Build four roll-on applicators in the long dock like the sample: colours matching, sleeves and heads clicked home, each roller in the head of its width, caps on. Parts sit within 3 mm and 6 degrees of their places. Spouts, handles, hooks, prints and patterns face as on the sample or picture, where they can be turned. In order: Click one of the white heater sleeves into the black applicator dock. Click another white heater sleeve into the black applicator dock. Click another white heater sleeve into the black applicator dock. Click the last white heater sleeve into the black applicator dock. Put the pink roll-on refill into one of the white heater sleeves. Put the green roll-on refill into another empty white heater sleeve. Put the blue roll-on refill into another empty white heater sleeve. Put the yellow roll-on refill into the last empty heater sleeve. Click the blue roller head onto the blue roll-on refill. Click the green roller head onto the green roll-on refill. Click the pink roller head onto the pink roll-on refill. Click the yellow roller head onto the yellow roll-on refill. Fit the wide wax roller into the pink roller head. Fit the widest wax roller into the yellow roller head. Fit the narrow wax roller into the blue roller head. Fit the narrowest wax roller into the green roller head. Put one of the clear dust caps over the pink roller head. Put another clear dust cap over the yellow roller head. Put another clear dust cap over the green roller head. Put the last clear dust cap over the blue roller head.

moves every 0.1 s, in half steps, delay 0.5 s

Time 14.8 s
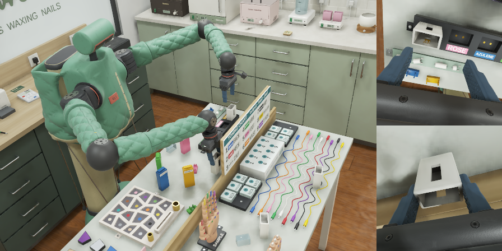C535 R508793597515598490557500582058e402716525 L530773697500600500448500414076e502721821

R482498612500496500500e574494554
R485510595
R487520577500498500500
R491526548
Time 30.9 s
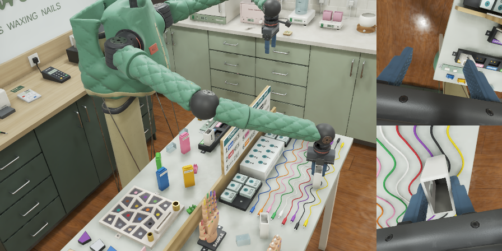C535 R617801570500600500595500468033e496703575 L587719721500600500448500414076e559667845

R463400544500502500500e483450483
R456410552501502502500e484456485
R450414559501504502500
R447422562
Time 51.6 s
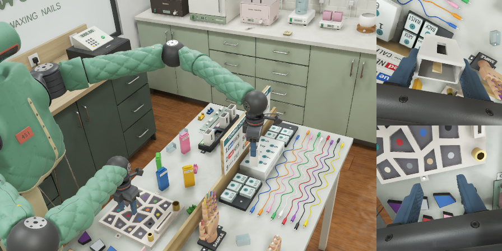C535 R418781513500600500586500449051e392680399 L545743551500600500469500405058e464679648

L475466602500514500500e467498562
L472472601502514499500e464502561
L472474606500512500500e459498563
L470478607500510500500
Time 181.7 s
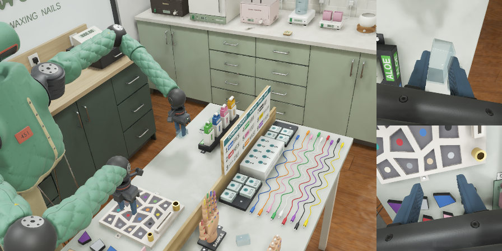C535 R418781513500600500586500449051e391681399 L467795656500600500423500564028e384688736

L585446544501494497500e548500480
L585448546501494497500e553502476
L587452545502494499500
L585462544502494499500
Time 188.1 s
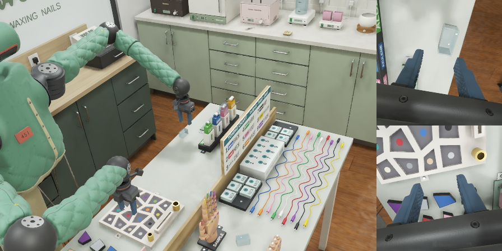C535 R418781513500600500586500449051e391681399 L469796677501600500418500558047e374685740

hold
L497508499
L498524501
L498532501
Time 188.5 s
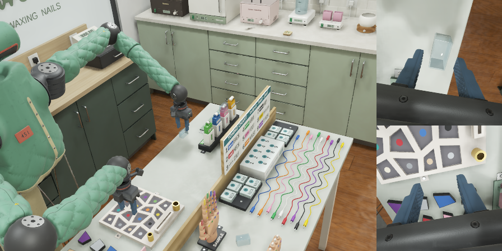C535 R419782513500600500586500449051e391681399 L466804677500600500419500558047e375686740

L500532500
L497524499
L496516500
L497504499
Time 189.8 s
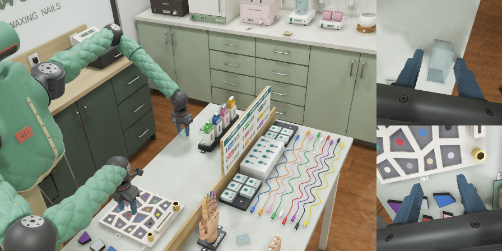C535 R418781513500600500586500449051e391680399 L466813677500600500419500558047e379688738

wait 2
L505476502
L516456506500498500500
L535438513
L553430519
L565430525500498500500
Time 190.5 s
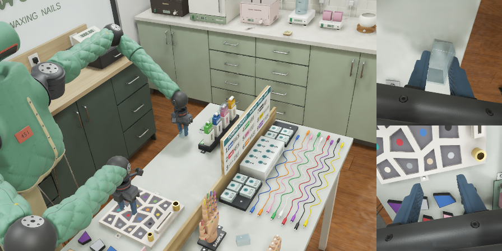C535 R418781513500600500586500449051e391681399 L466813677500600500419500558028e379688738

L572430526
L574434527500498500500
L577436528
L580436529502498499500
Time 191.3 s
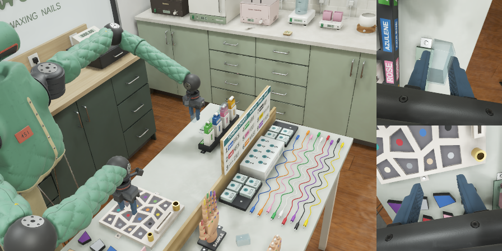C535 R419781513500600500586500449051e391681399 L486792685500600500417500556028e381687738

L582448530502496499500e572498464
L582454530
L578464530502498499500
L564484523
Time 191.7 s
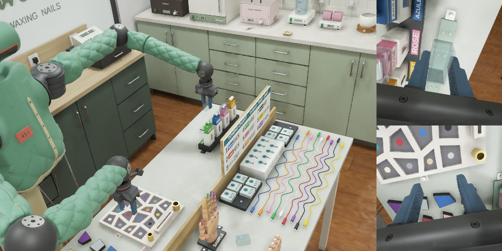C535 R419781513500600500586500449051e391680399 L503779691500600500416500555028e389687734

L550500518501498497500
L527514512
L511518506
L501512502
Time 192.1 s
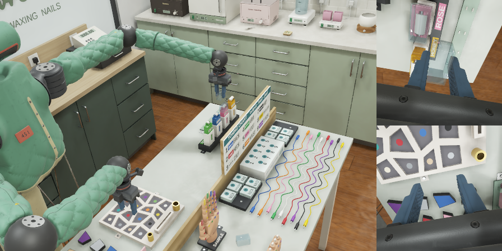C535 R419782513500600500586500449051e391680399 L522769698500600500415500553028e400687729

hold
hold
hold
hold
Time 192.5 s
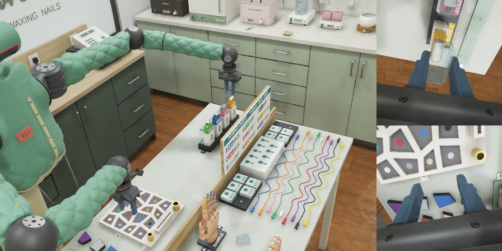C535 R419782513500600500586500449051e391680399 L533769702500600501415500552028e409688724

hold
hold
L497502499
L497508499
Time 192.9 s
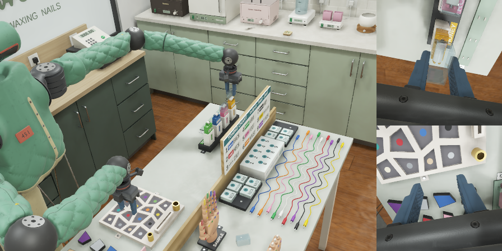C535 R418781513500600500586500449051e391680399 L534771703501600501415500552028e409689723

L497514499
L497518499
L497518499
L497514499
L496510497
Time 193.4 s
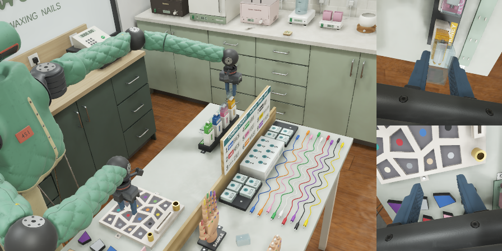C535 R419781513500600500586500449051e391680399 L534772703500600501415500552028e410689723

L496508497
L497508499
L496512500
L497518499
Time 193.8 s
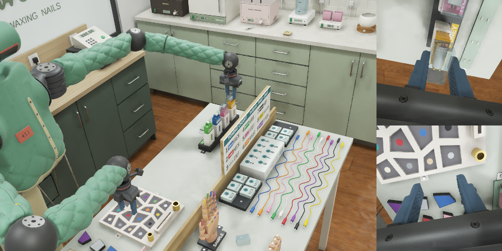C535 R419781513500600500586500449051e391680399 L534776703500600501415500552028e410690722

L497524499
L497520499
L497512499e519500484
Le524502485
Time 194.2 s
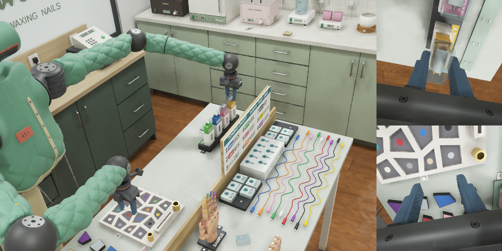C535 R418781513500600500586500449051e391680399 L534778703500600501415500552028e411691722

hold
L497506499
L497500499
L497498499
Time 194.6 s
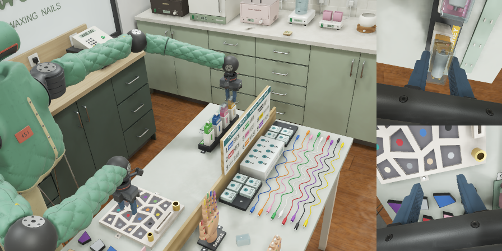C535 R418781513500600500586500449051e391680399 L534781703500600501415500552028e412692721

hold
hold
L496498497500500500518
hold
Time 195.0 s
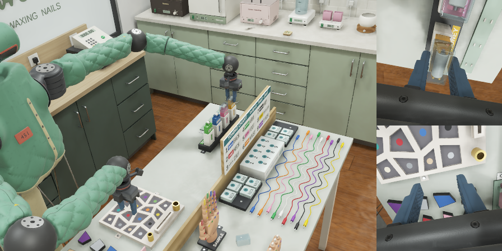C535 R419781513500600500586500449051e391681399 L534781703500600501415500552028e412691721

hold
hold
L496486500
L496468500
L496450500
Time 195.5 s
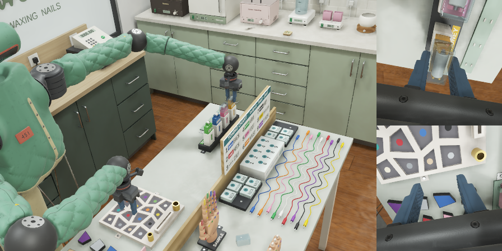C535 R419781513500600500586500449051e391681399 L534781703500600501415500552028e412691721

L496434497
L498428496
L496434497
L497448499
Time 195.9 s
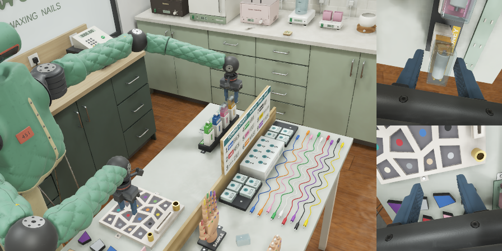C535 R419781513500600500586500449051e391681399 L534781703500600501415500552046e412691721

L497460499
L497476499
hold
hold
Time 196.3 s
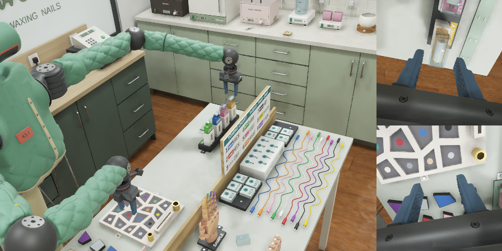C535 R418781513500600500586500449051e391681399 L534769703500600501415500552046e410688723

hold
R497502499 L496500500
R497516499e507520506 L496512500e518516487
R497528499e507534506 L497526499e518530487
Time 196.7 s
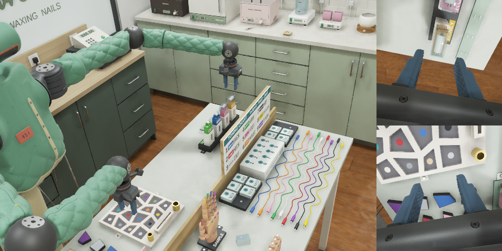C535 R419781513500600500586500449051e391681399 L534761703500600500415500552046e409687724

R497532499e505538506 L496532497e518540487
R499522498e504526505 L499520498e514530487
L497504499
hold
hold
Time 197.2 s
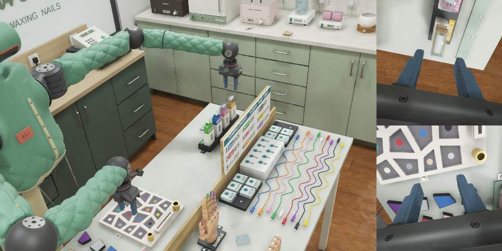C535 R419783513500600500586500449051e391682399 L534762703500600500415500552046e409688724

hold
R497498499
L498490496
L498472490502496499500
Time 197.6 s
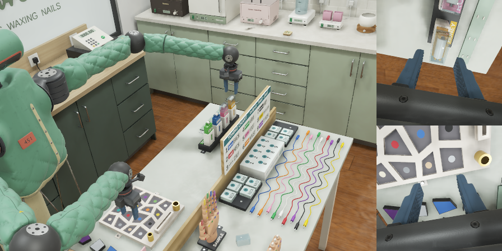C535 R419788513500600500586500449051e391687399 L534768703500600500415500552046e409693724

L497454479502492499500
L496444462501488497500
L495444443501484497500
L495448423504476498500
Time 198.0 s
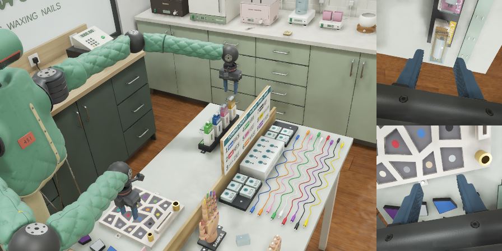C535 R418788513500600500586500449051e391687399 L534767703500600500415500552046e409693724

L495454408504470500500
L494462397504468498500
Re505504506 L494468392504466498500e548490465
L493472391506466499500
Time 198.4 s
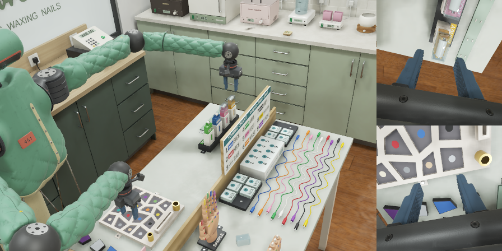C535 R419788513500600500586500449051e391687399 L534760699501600501412500548046e408692724

L494472392506466499500
L494478392504466500500
L493482391504464500500
L492484389504464500500e565492441
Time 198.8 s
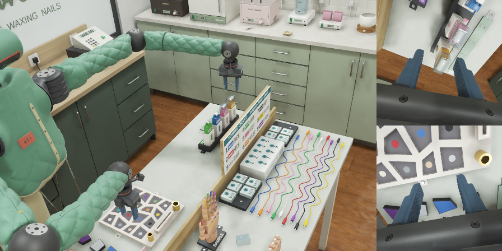C535 R419788513500600500586500449051e391687399 L533751681502600504404500529046e412691721

L492486389504464500500
L493486391504466500500
L491488391505466502500
L492488389505464502500e563494427
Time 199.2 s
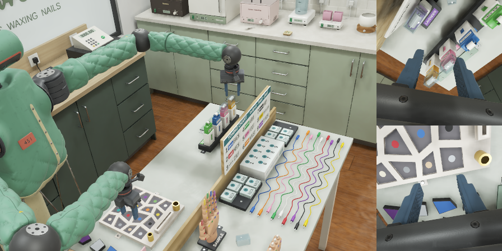C535 R419788513500600500586500449051e391687399 L533746658501600509400500504046e421689715

L492488389505464502500
L493490391504466503500
L492492387504466503500
L491494390505464502500e558498411
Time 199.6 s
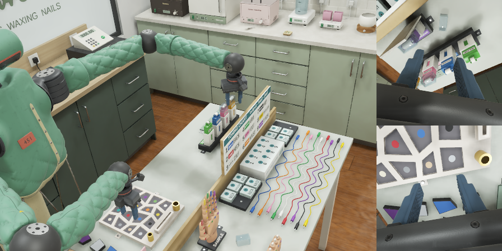C535 R419788513500600500586500449051e391687399 L532744634498599512402500478046e431687705

L491494390504464503500
L492494389504464503500
L492498389504466503500
L492502389504466503500e547510401
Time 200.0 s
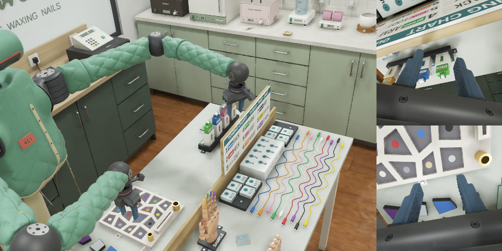C535 R419788513500600500586500449051e391687399 L531742611492599515411500454046e443686691

L491504390504464503500e543506398
L492506387502464504500e541512395
L491510391502466504500e537518395
L492512389502466504500e533520392
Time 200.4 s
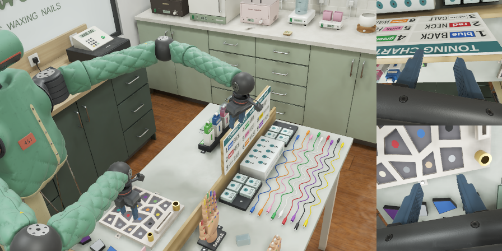C535 R419788513500600500586500449051e391687399 L530742587486598515427500432046e453685675

L491522390502466504500e529528392
L493522391500466504500e525522393
L493532395502466504500
L492536393502468504500
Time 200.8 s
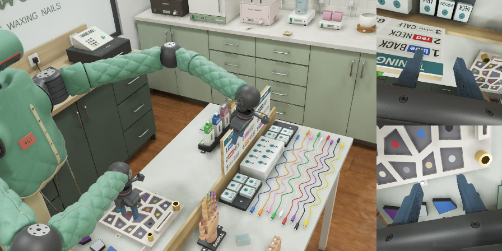C535 R418788513500600500586500449051e392687400 L529744564480597513447500415046e461686657

L492544398500470504500
L493552404500470504500
L494560410500472504500e501544398
L493570415499474503500e500546396
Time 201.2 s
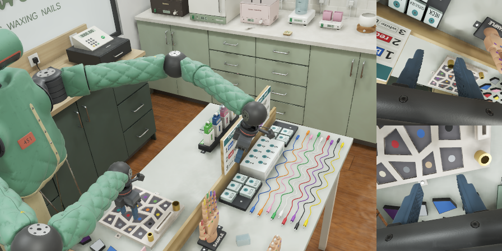C535 R419788513500600500586500449051e392686400 L529748540474596508470500405046e467689638

L495576427498476501500e496554407
L494586439498480501500e493560413
L495592447498484501500e488562413
L497598460500486500500e485564416
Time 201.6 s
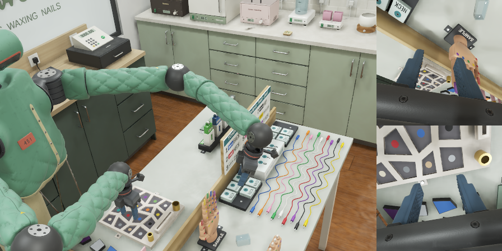C535 R419788513500600500586500449051e392686400 L528758519468595503493501400046e469696620

L496598473500490500500e481566427
L498586486500494500500e479562437
L499570494e480550443
L497550499e484536450
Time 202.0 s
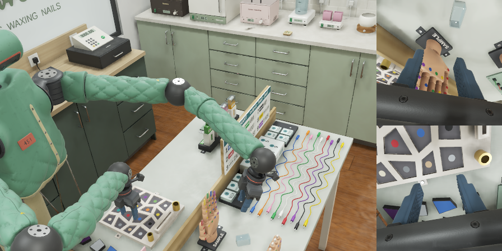C535 R418788513500600500586500449051e392686400 L527775502466594497510500401046e469705605

L496528500e487526458
L497512499e487518462
L499500503
hold
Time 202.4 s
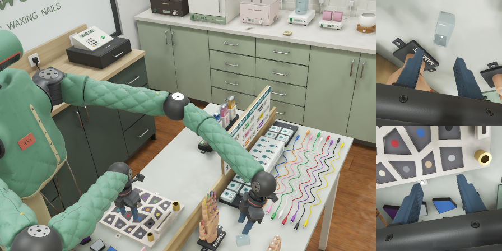C535 R418788513500600500586500449051e392686400 L527796495466594495518501402046e466717595

hold
L495508503498500501500
L494522505498502501500
L494532505498502501500
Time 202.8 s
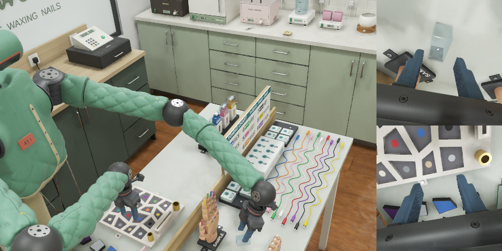C535 R418788513500600500586500449051e392686400 L527804495466594494518501402046e465721592

L495530504
L495526504
L497516504
L498506501
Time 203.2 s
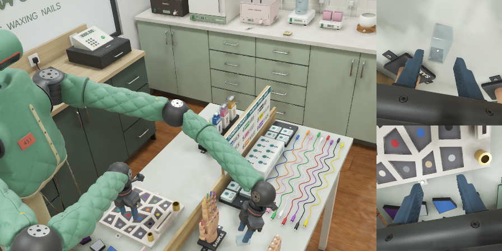C535 R418788513500600500586500449051e392686400 L527805495465594494518500402046e465721593

hold
hold
hold
L497496504500500500477
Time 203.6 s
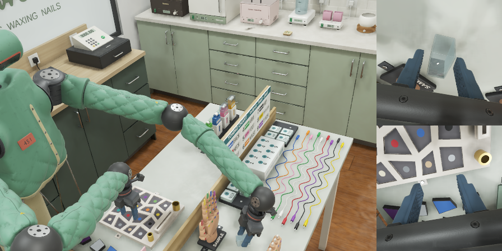C535 R418788513500600500586500449051e392686400 L526812495465593494517500402046e464725592

hold
hold
hold
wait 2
L498496501499500498494
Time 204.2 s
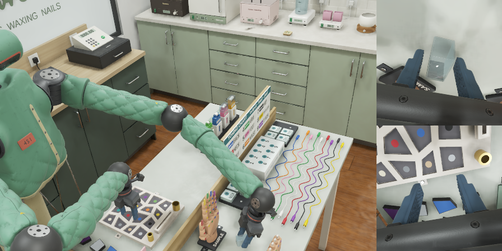C535 R418788513500600500586500449051e392686400 L526813495465593494517500402046e463726591

hold
L496496502500500500500
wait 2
L497474504
L498446505e502480486
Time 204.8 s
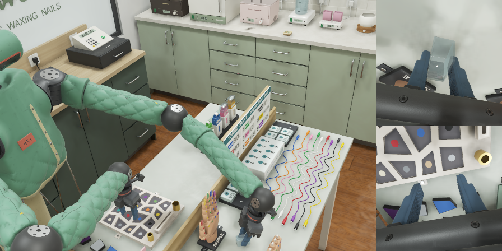C535 R418788513500600500586500449051e392686400 L526813495465594493517499402028e463726591

L500416509e509462496
L498398510500498500500e510458502
L497386512500496500500e511456506
L497386517e509456509
L498388523501496502500e506458513
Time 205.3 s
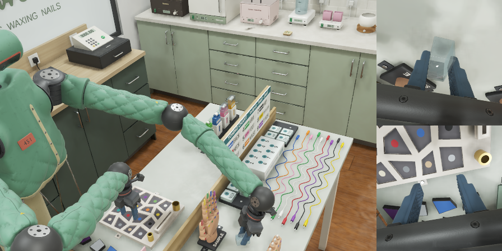C535 R419788513500600500586500449051e392686400 L526810495465594494517500401028e464725592

L498388529501492502500e507456519
L498392538500490500500e505458531
L498390547498488501500e506460537
L497398559499486503500e500466548
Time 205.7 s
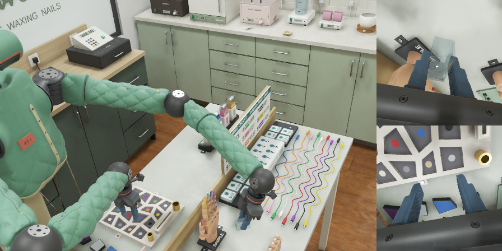C535 R418788513500600500586500449051e392686400 L526788497466594493519499402028e467714600

L494408567501484502500e498468554
L493416576500480500500e495472566
L492426583500478500500e492478572
L492438592500476500500e488484578
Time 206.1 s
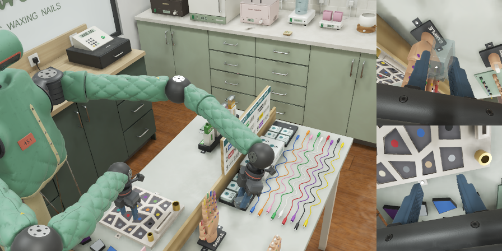C535 R419788513500600500586500449051e392687400 L526766504467594491525500403028e469703610

L491448599501476502500e483488583
L489460604499474503500e479496587
L487472605500472500500e473498590
L484484607500472500500e471504589
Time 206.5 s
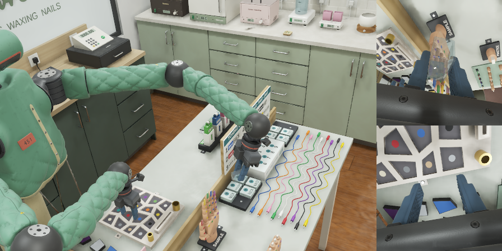C535 R418788513500600500586500449051e392687400 L525747519468594486537499407028e468694628

L484490607501472502500e464508588
L482500608501472502500e459508587
L480506609500472500500e456510586
L479510607500472500500e453510584
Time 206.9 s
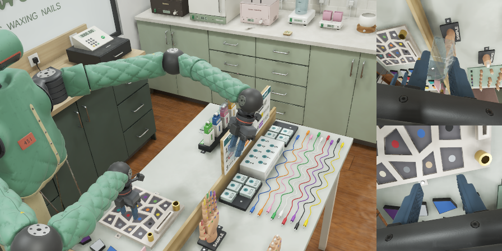C535 R419788513500600500586500449051e392687400 L524737540471593480554499416028e464689650

L478514605500472500500e450510578
L476518604500474500500
L473520607501478502500
L473520607501486502500
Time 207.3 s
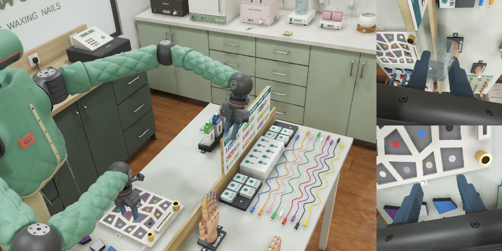C535 R419788513500600500586500449051e392687400 L520737564475594475571499429028e454689673

L471520604
L467524606
L467526604e447502551
L466528602
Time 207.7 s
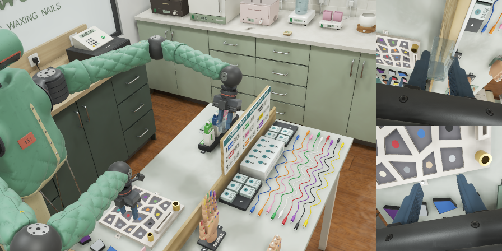C535 R419788513500600500586500449051e391687399 L516741587481593470583499445028e441691694

L464530603
L464532598
L464538598
L465542591
